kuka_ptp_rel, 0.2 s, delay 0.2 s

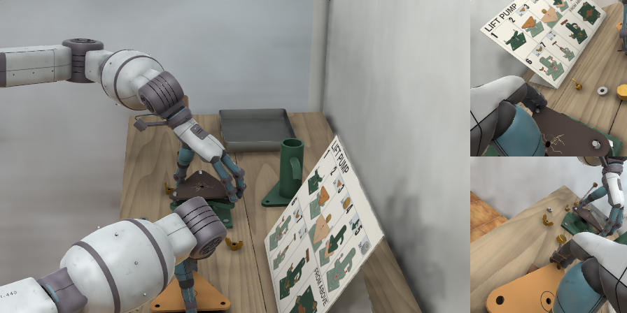R joints 97 60 -61 100 109 -71 -62, 702 -251 27, 6 5 -100, -5 100 4, 119, tips 22 -18 149, 30 133 152, 5 134 153. L joints 112 48 -77 114 57 -65 36, 758 85 78, 8 3 -100, -84 54 -5, 119, tips 21 16 150, 30 -133 151, 5 -134 153. Torso joints 282. Base. Camera 671 -1567 944, 8 90 -43, 100 -9 1

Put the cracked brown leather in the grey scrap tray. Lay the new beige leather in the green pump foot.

R: PTP_REL {A1 0.13, A2 0.05, A3 0.11, A4 0.15, A5 0.05, A6 -0.16, A7 0.22}
R: GRIP(116.2)
L: PTP_REL {A1 1.12, A2 0.08, A3 0.72, A4 0.00, A5 1.52, A6 -1.01, A7 -0.50}
L: GRIP(115.0)
L: SET_middle({middle_x 0.1, middle_y -0.9, middle_z 0.0})
